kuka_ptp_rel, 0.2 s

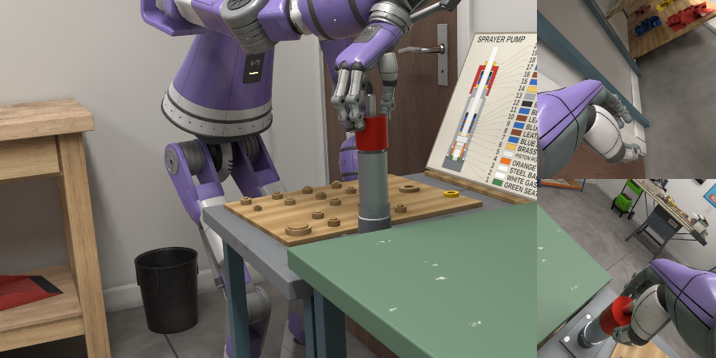R joints 99 12 -51 45 16 -115 105, 648 -247 969, 1 0 -100, -6 -100 0, 42, tips 13 17 124, 24 74 125, 6 74 125, -10 43 55. L joints 17 30 -59 47 -92 -26 152, 197 276 435, 0 0 -100, -100 1 0, 34, tips 15 -22 124, 21 -72 125, 4 -71 126, -12 -72 122. Torso joints 431. Base. Camera 1365 -990 1121, -78 59 -22, 62 78 -7

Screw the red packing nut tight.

R: PTP_REL {A1 -4.46, A2 7.38, A3 -0.69, A4 16.49, A5 2.15, A6 2.92, A7 -10.77}
R: GRIP(43.7)
R: SET_thumb({thumb_x 0.2, thumb_y -1.2, thumb_z 0.0})
R: SET_index({index_x 0.1, index_y 1.8, index_z -0.2})
R: SET_middle({middle_x -0.2, middle_y 1.8, middle_z 0.1})
L: PTP_REL {A1 -0.02, A2 0.02, A3 -0.05, A4 0.00, A5 -0.08, A6 -0.08, A7 0.13}
L: GRIP(34.4)
